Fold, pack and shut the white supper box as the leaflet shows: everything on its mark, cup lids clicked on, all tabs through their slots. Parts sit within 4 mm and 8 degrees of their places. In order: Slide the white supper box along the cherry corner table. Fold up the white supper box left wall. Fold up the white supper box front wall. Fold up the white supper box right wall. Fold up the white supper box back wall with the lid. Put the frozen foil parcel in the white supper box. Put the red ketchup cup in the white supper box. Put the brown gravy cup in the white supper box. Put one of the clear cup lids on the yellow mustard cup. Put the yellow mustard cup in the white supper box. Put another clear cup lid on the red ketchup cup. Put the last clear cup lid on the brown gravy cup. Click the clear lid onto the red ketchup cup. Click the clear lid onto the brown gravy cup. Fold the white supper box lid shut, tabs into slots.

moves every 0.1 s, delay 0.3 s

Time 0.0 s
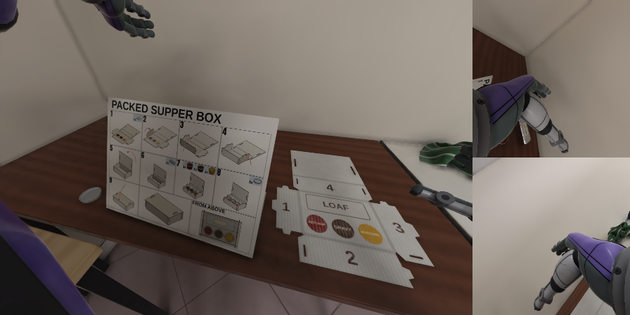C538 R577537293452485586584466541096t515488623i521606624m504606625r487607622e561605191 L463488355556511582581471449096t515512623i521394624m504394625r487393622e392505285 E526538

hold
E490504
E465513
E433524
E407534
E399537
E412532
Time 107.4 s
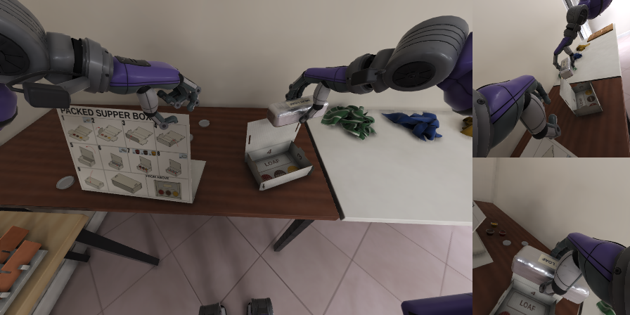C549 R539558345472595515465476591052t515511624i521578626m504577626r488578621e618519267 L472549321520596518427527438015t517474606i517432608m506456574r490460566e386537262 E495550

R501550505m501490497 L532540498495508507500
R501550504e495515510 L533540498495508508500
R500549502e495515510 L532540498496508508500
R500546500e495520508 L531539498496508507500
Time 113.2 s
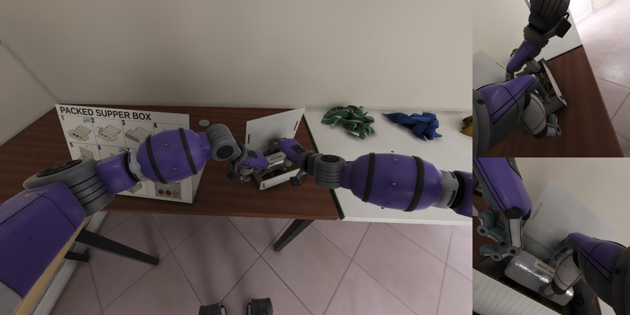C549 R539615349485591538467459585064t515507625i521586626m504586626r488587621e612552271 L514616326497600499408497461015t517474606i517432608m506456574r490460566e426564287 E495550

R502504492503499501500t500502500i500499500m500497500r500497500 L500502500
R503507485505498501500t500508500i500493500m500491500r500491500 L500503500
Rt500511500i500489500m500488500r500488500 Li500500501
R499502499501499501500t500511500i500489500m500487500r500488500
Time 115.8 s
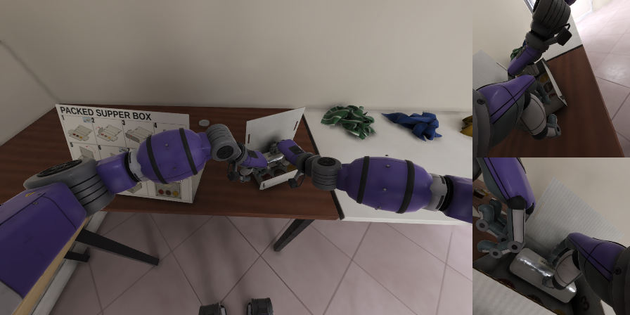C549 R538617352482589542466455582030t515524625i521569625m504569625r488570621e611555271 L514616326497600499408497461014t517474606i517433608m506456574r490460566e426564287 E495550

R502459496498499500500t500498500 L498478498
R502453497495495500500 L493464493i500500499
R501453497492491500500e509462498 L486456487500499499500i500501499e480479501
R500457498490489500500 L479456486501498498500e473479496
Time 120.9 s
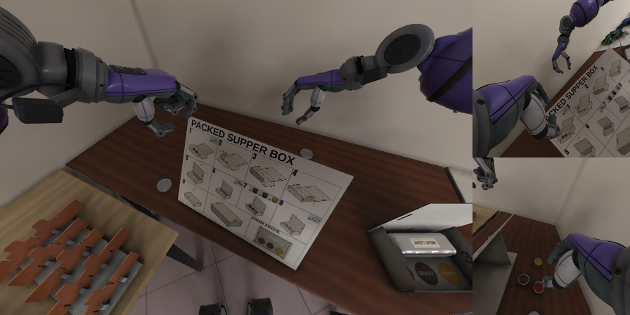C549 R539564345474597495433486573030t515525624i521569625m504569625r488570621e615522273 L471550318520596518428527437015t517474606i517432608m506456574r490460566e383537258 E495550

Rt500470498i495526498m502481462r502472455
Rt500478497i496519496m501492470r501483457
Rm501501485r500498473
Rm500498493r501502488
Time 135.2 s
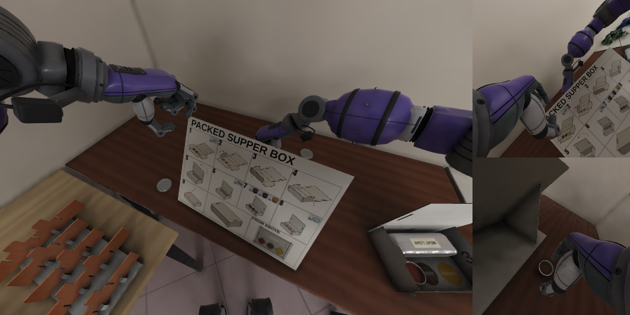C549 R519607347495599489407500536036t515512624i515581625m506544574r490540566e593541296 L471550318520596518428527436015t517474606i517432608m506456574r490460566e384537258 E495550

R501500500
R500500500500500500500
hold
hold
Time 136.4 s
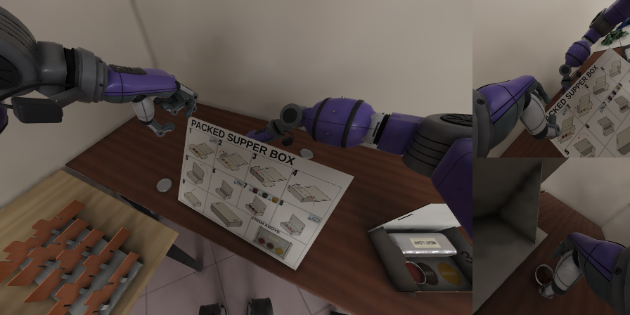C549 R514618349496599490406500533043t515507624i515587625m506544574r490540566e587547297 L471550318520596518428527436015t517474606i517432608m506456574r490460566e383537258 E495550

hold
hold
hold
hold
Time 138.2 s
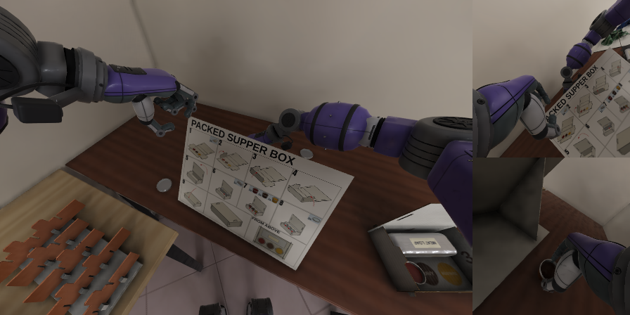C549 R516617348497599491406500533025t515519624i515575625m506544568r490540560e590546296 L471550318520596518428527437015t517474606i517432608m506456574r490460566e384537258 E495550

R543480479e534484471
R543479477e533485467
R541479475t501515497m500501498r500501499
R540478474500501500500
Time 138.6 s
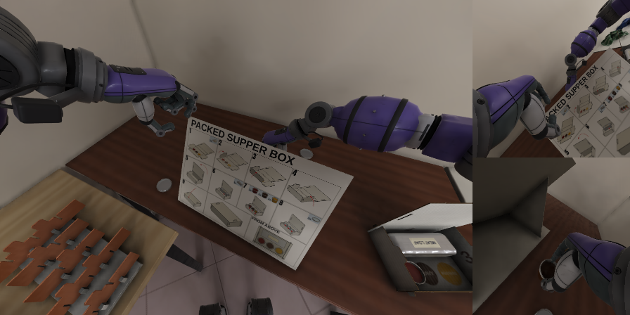C549 R534607341496599491406500535025t515519624i515575625m506544564r490541557e605539285 L471550318520596518428527437015t517474606i517432608m506456574r490460566e383537258 E495550

R539477472
R537477470499500500500r500501499
R535476469
R533477468
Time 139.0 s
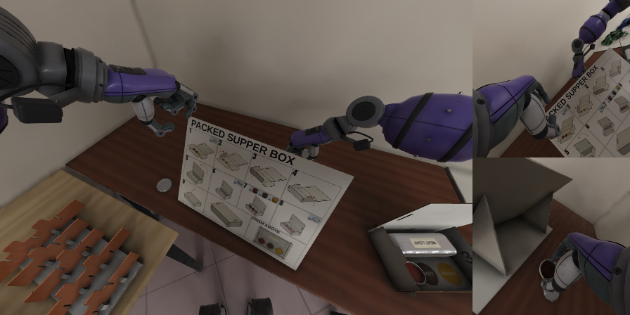C549 R552598329496600491407500536026t515519624i515575625m506545563r490542557e618534268 L471550318521596518428527437015t517474606i517432608m506456574r490460566e383537258 E495550

R532476466
R529476463
R527477461
R525479459
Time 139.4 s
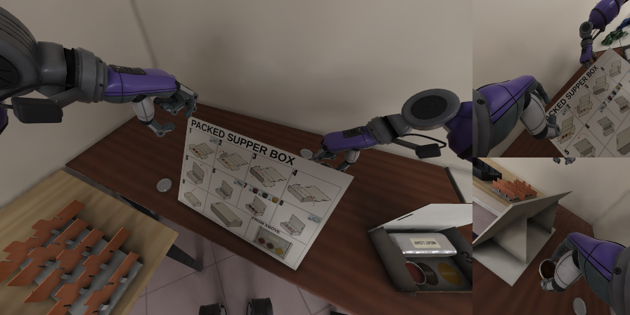C549 R567588315496600491407500536026t515519624i515575625m506545562r490543556e625529249 L471550318521596518428527437015t517474606i517432608m506456574r490460566e383537258 E495550

R523482456e500497447
R521486455
R521492454499501500500
R523499455499502500500
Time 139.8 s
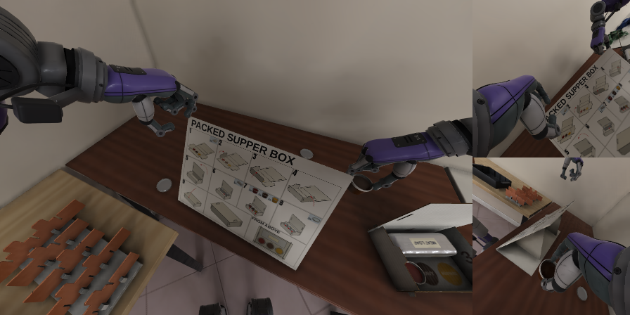C549 R578579297497600491407500536026t515519624i515575625m506545562r490543556e627526227 L471551318521596518428527437015t517474606i517432608m506456574r490460566e383537258 E495550

R527507458499503500500
R532515462499504500500e483501460
R536521469499504500500e485503469
R539524476499505500500e489503479
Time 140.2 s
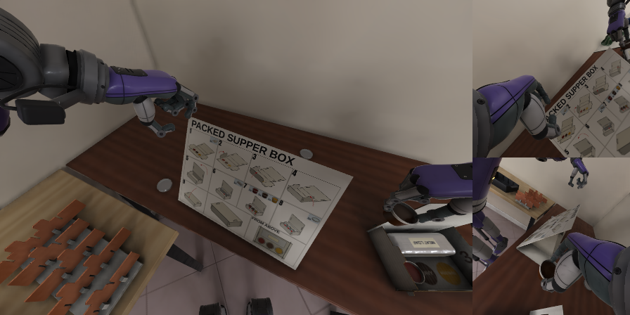C549 R588578278496600491408500539026t515519624i515575625m506545562r490543556e622525203 L471551318521596518428527437015t517474606i517432608m506456574r490460566e383537258 E495550

R541525481499505500500e494504489
R543526485500505500500
R544527488500506499500
R544526490499506499500
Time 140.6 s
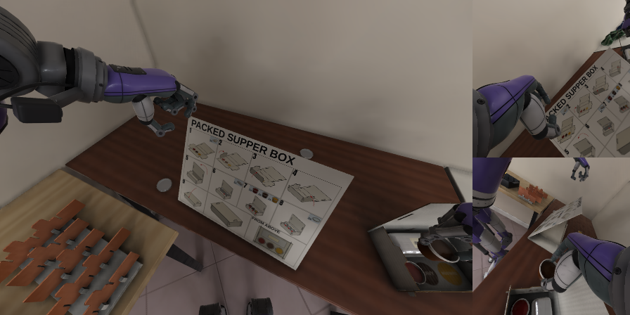C549 R605588266495599491411499545026t515519624i515575625m506545562r490543556e617527193 L471550318520596518428527437015t517474606i517432608m506456574r490460566e383537258 E495550

R539522493499504499500
R531517496500503499500
R518510499500502499500
R508504499
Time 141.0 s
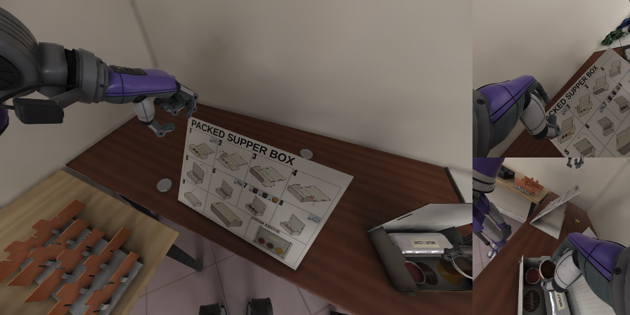C549 R624599262494599491415500552026t515519624i515575625m506545562r490543556e618530195 L471551318520596518428527437015t517474606i517432608m506456574r490460566e383537258 E495550

hold
R500500500
hold
hold
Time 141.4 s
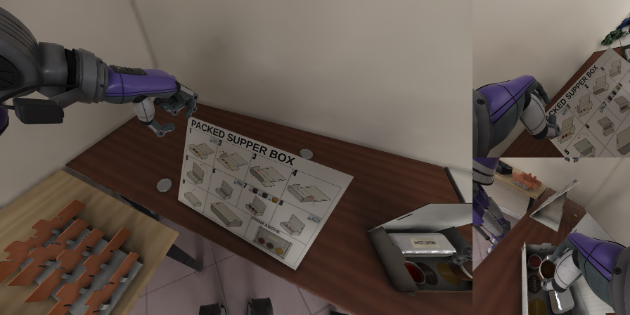C549 R629602261494599491416500554026t515519624i515575625m506545562r490543556e619531197 L471551318520596518428527437015t517474606i517432608m506456574r490460566e383537258 E495550

hold
R500510500
R501522500t500515497
R501530500
R500532500
R500530500e502513507
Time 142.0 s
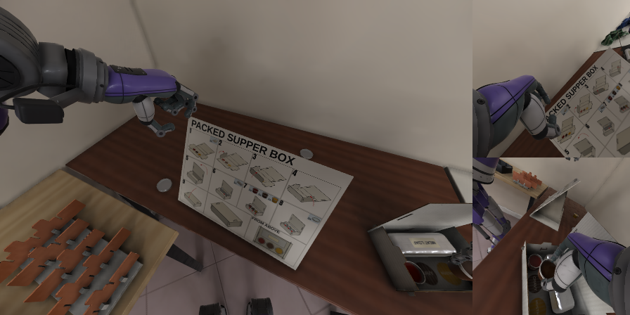C549 R629605261495599491416500554026t515519624i515575625m506545562r490543556e619532198 L471551318520596518428527437015t517474606i517432608m506456574r490460566e383537258 E495550

R500525500
R500518500
R500511500
R500505500
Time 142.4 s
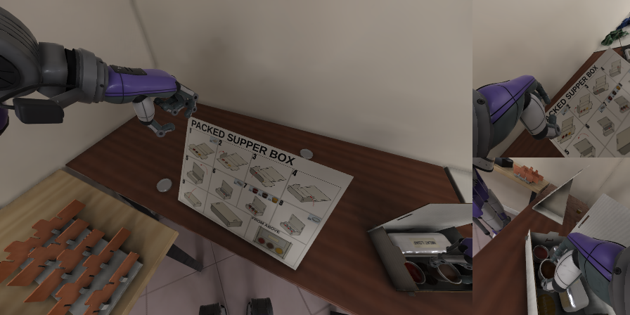C549 R629618261494599491416500554026t514519624i515575625m506545562r490543556e620537202 L471551318520596518428527437015t517474606i517432608m506456574r490460566e383537258 E495550

hold
hold
hold
Lt500502504i499497506
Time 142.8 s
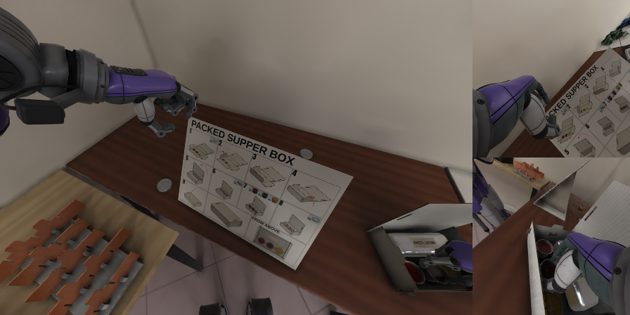C549 R629623261494599491416500554026t514519624i515575625m506545562r490543556e621538203 L471551318520596518428527437015t517474606i517432608m506456574r490460566e383537258 E495550

Lt501512513i498485514
Lt500525517i498471515
Lt499531512i499469508
Lt499525504
Lt498513499i501492499
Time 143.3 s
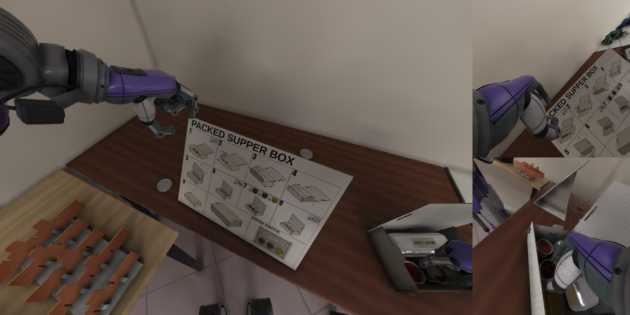C549 R629623261495599491416500554026t514519624i515575625m506545562r490543556e621538203 L471551318520596518428527437036t518486620i515415623m506456574r490460566e383537258 E495550

Lt498506499
hold
hold
hold
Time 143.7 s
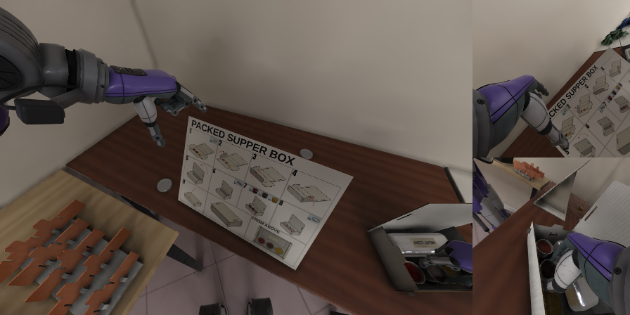C549 R629623261495599491416500554026t514519624i515575625m506545562r490543556e621538203 L471551318520596518428527437071t515512623i515395624m506456574r490460566e383537258 E495550

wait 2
R500501500t501509499i501491499 Lt500491502i500510502
R500502500t500502500i500499500 Lt500485502i500516502
Rt500499500i500501500 Lt500493502i500506502
Rt500498500i500501500 Lt500491501i500508501m500500499r500500498
Rt500498500i500502500 Lt500499499i500502499m500500501r499500500
R500498500t500497500i500502500 Lt500495499i500500499r500500501
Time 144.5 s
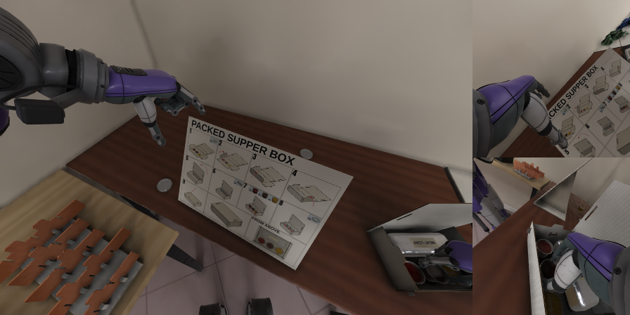C549 R629623261495599491416500554027t514519624i514575625m506545562r490543556e621539203 L471551318520596518428527437055t515501625i515407626m506456574r490460566e383537258 E495550

R500490500t500495500i500505500m500499503r500499503 Lt500501499i500500499m500500501r500500501
R500479500m500499506r500498506 Lt500498500
R500465500t501497500r500497507 Lt500494500i500509500m500500498r500500499
R498454500m500500506r500499506 Lt500499500i500501500m500500499r500501500
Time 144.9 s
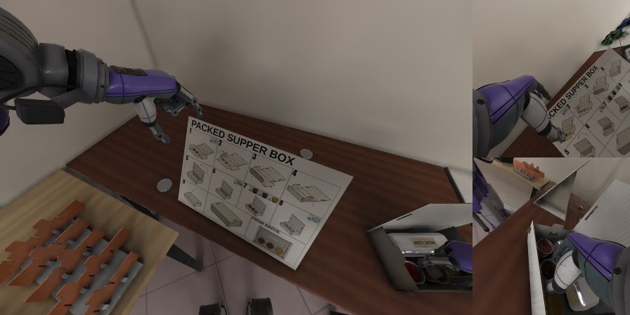C549 R629622261495599491416500554031t514516624i514578625m506545563r490543556e621538202 L471551318520596518428527437050t515497625i515408626m506456575r490460566e383537258 E495550

R490450502500501502500m500500506r500500504 Lt500496500i500505500r500500499
R481450506500502503500 Lt500502500i500497500m500500501r500500501
R473455509500502503500i501500500m500500503r500500502
R468458512500501504500e495493492
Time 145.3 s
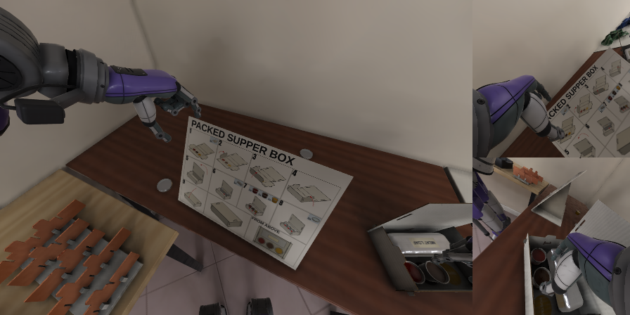C549 R628606262495599491416500554035t515512624i514581625m506544570r490540564e619531197 L471551318520596518428527437045t515494625i515413626m506456574r490460566e383537258 E495550

R465461516501501505500
R464466519501500505500
R462470523502499505500
R461475526503498505500
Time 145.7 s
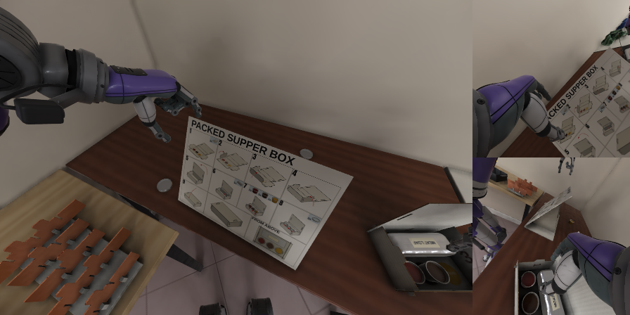C549 R616586266490599492417496556036t515512624i515581625m506544574r490540566e616526193 L471550318520596518428527436047t515496625i515411626m506456574r490460567e383537258 E495550

R460481529503498506500
R459486532503497506500
R460492535504496505500
R461498536505496504500
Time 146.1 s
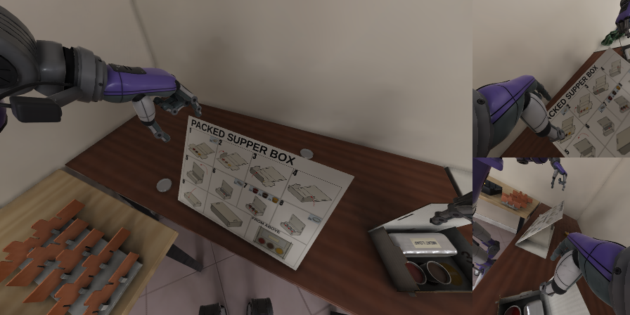C549 R599573276484599494416489554036t515512624i515581625m506544574r490540566e619525198 L471550317520596518428527437047t515496625i515411626m506456574r490460567e383537258 E495550

R461504538505496503500
R463508539505496503500
R464512540505497502500
R465514540505497502500 L499501500
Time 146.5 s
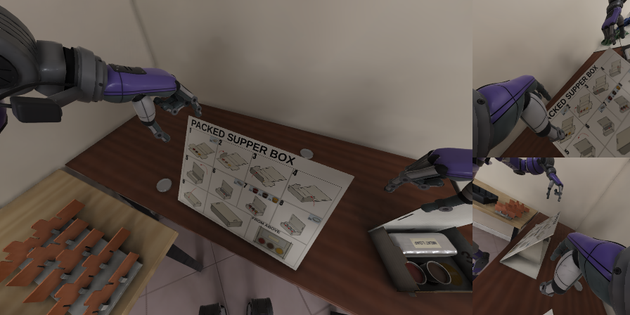C549 R581570291478597498414481548036t515512624i515581625m506544574r490540566e625526213 L471550317520596518428527436047t515496625i515411626m506456574r490460567e383537258 E495550

R466517540505497501500 L493507501498499500500
R468518539505498500500 L486513502496497501500
R468520539505498499500 L477521503493496501500
R468521539505499499500 L471527503492495501500
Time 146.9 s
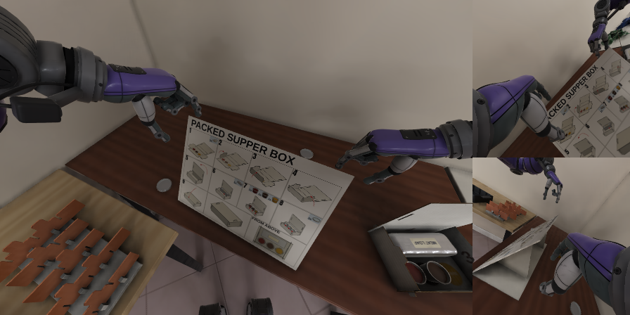C549 R564575308474597503413476542036t515512624i515581625m506544574r490540566e627527235 L470551317520596518428527436047t515496625i515411626m506456574r490460567e383537257 E495550

R467522539505499498500e487506550 L467531504491494501500
R467522539505500497500e483505549 L467531504491494501500
R468521539504501497500e479505548 L468531504491493501500
R467523539504501497500 L469533504492493501500
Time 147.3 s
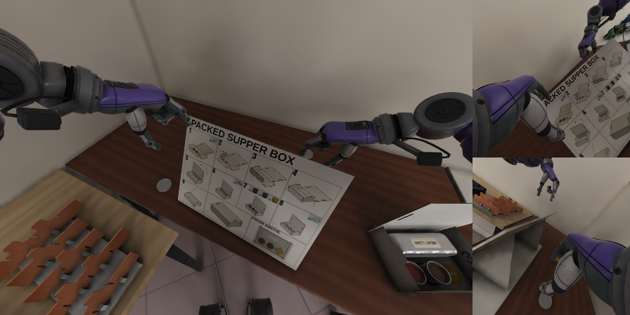C549 R550584325475596508411474538036t515512624i515581625m506544574r490540566e623531257 L460561318518598509432519429047t515496625i515411626m506456574r490460567e380538249 E495550

R466521538505502495500 L472535504494495501500
R465521538504503494500 L475538505495496501500
R465520538504504494500 L480540507496497501500
R464520538504504494500e459498541 L484541509498498501500
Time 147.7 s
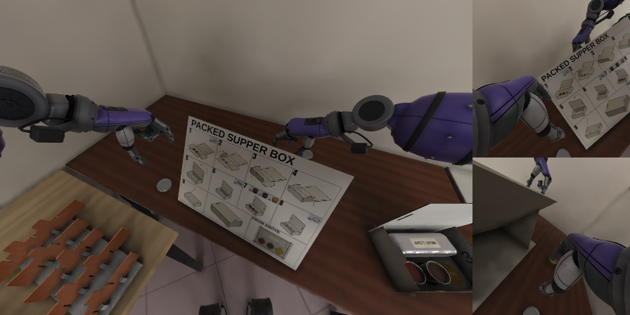C549 R535593342479597513410476537036t515512624i515581625m506544574r490540566e612533278 L446575320517599498439509421047t515496625i515411626m506456574r490460567e378539243 E495550

R463518536503505493500 L486541509499499501500
R461516537503506492500 L486542509498500501500
R460516536502507491500 L486542509498500501500
R461514535502507491500 L488539509498500501500
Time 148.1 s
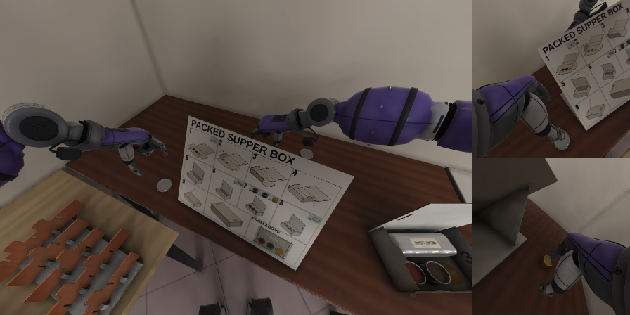C549 R519601358488598518410481540036t515512624i515581625m506544574r490540566e594533295 L438593323516599494442504419047t515496625i515411626m506456574r490460567e379544243 E495550

R468512527502507492500 L491531507e505509507
R478511519501506493500 L494521504500499501500
R490506511 L497510502500499501500
R498503504 L499504500
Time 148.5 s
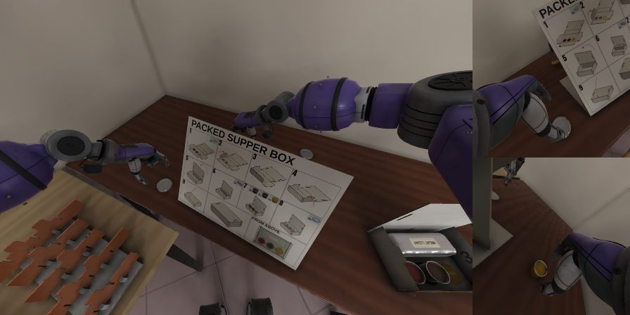C549 R502608372501598520413491549036t515512624i515581625m506544574r490540566e571534307 L432611326515598490442501419047t515496625i515411626m506456574r490460567e382550246 E495550

hold
hold
hold
hold
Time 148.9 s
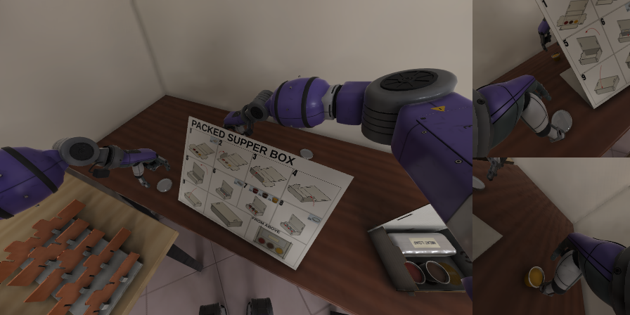C549 R497610376506598520415495552036t515512624i515581625m506544574r490540566e566535308 L431615327514598490442500418047t515496625i515411626m506456574r490460567e382551246 E495550

L500500500
R501501501 L501500500
hold
hold
hold
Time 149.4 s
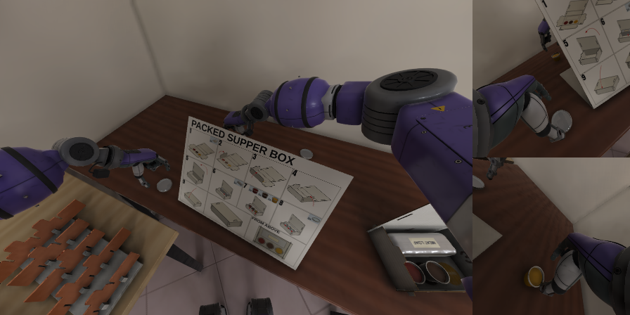C549 R498610376506598520415495552036t515512624i515581625m506544574r490540566e566535308 L431615327514598490442500418047t515496625i515411626m506456574r490460567e382551246 E495550

R501508500t500494500i500506500 L501508500t500501500i500501500
R501517500e496507500 L501517500t500496500i500505500m500500499r500500498
R501523500 L502524499t500500499i500501500m500501500r500500499
R501524501 L502527500t500498500i500503500m500500499
R500521500 L501523500t500501500i500497500m500500501r500500501
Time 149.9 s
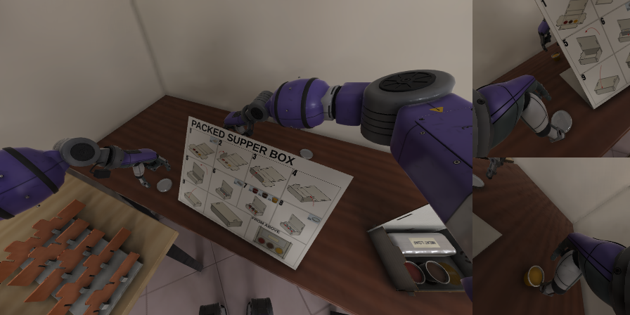C549 R498613376506598520415495552040t515509624i515585626m506544574r490540566e565537308 L431617327514598490442500418047t515496625i515412626m506456574r490460567e383553247 E495550

R500514500 L500516500i500498500
R501507500 L500508499
hold
R500501500 L500502499500501500500
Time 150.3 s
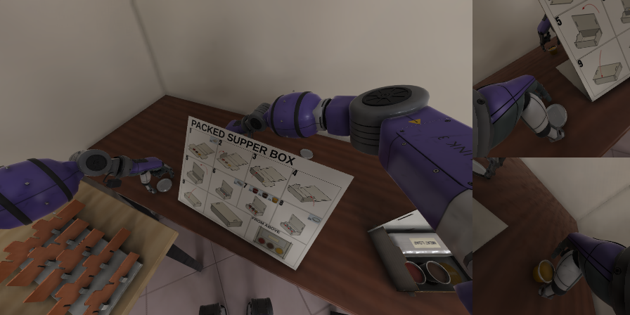C549 R498622376506598520415495552044t515506624i515587625m506544574r490540566e562542308 L432627327514598490442500418045t515494625i515413626m506457574r490460566e385557248 E495550

hold
hold
Lt499500500
hold
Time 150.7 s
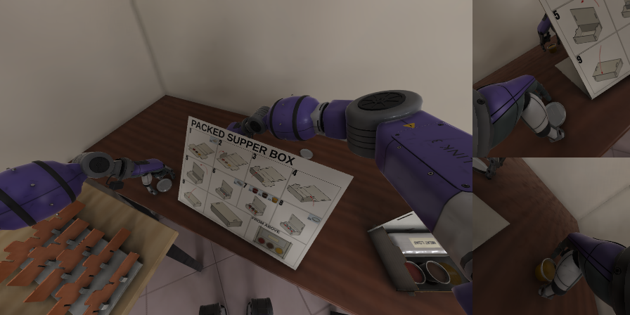C549 R498623376506598520415495552044t515506624i515587625m506544574r490540566e562543308 L432628327514598490442500419046t516495625i515412626m506457575r490460566e385557248 E495550

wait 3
R499500501 Lt499500499
hold
Lt498500499i499499499
hold
L500502500
Lt499495501i500504501
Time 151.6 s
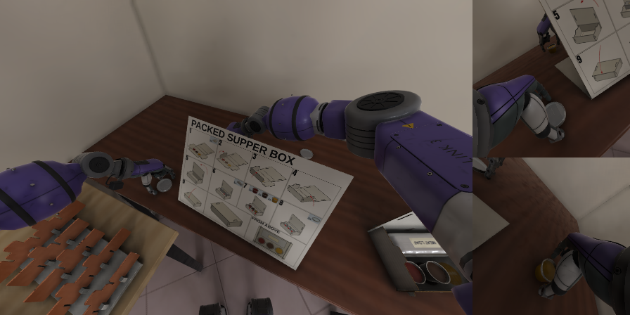C549 R498623376506598520415495552044t515506624i515587625m506544574r490540566e562543308 L432628327514598490442500419046t515495624i515411625m506457575r490460566e385557248 E495550

L500501500t500489501i501510501
R500500500 Lt500496501i501506501
Lt500494500i500505500m500500498r500500499
Lt500492500i500506500m500500497r500500497
Lm500500497
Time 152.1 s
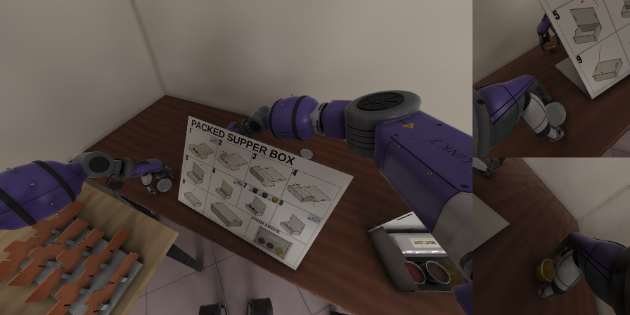C549 R498623376506598520415495552044t515506624i515587625m506544574r490540566e562543308 L432628327514598490442500419039t515491624i515417626m506457575r490460566e385557248 E495550

Lt500492500i500506500m500500497r500500497
R500500500t500504500i500497500 Lt500492499i500506499m500500497r500500497
R500499499t500510500i500492500 Lt500491499i501506499m500500497
R500498498t500513500i500488500 L500503500t500491499i501507499m500500497r500500497
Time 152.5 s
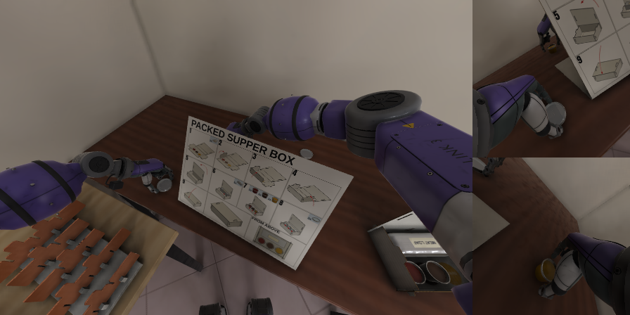C549 R498623376506598520415495552044t515506624i515587625m506544574r490540566e562543308 L432627327514599490442500419034t515488625i515421626m506456571r490460563e385557248 E495550

R500498499t500511500i500488500 Lm500500497
Rt500503500i500496500r500500499 Lm500500497r500499498
Rt501507499i501493499m500500497r500500497
Rt501512498i501488498 Lm500499498r500499499
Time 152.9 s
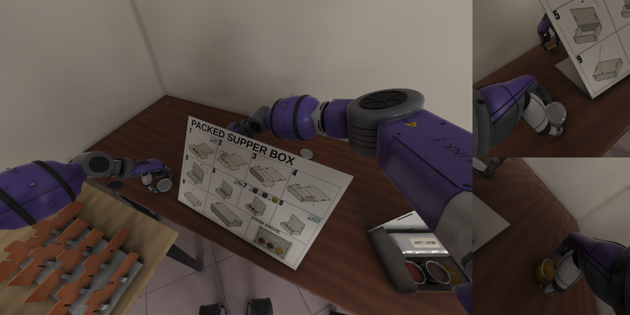C549 R498623375506598520415495552028t515518624i515576626m506544574r490540566e563542308 L431628327514599490442500419033t516486624i515422625m506456567r490460560e385557248 E495550

Rt501512498m500500497r500500497
Rt500514497i501485497m500500497r500500497 Lr500499499
Rt500514497m500500497
Rm500500497r500500497 L500501499
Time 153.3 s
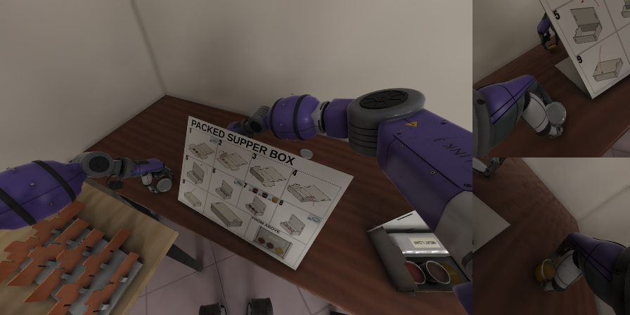C549 R498622376506598520415495552026t515519624i515575625m506544571r490540563e563542308 L432628327514598490442500419033t516486624i515422625m506456565r490459558e385557248 E495550

Rt501514498m500500497 L500495499
R500498500m500500497r500501497 L501486500
R500488500 L500471501
R502476499500501500500m500500497r500501498 L500460500
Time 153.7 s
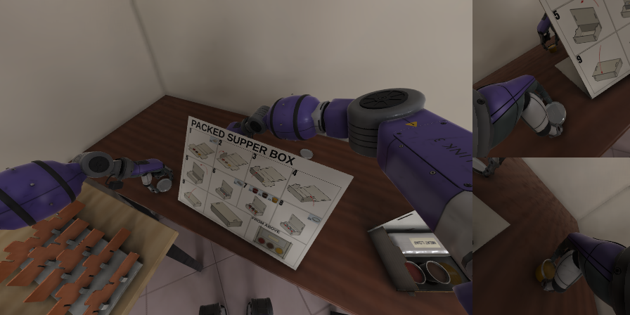C549 R498622375506598520415495552025t515519624i515575625m506544567r490541560e563542308 L432627327514598490442500419033t515486624i515422625m506455564r490458558e385557248 E495550

R512465494500508500500e522476498 L503453497
R522459488500515500500m500501498r500501498e534472493 L506449495
R527455486500518500500 L511449492499500499500
R528455485500519500500 L517451489e494481497
